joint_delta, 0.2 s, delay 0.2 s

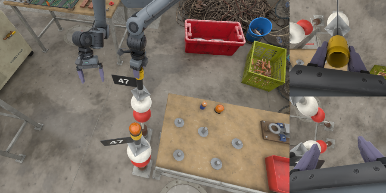R joints -8 10 -2 134 44 -104 140, 410 -300 1110, 43 4 -90, 10 -100 0, 94. L joints 115 -9 -126 106 -46 14 -91, 364 -55 1110, 0 0 -100, -92 39 0, 49. Torso joints 611. Base. Camera 932 -14 1808, -51 -1 -86, 0 100 -1

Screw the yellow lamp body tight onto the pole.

R500499500499500501499500 L519488482503530509002496 B500500500
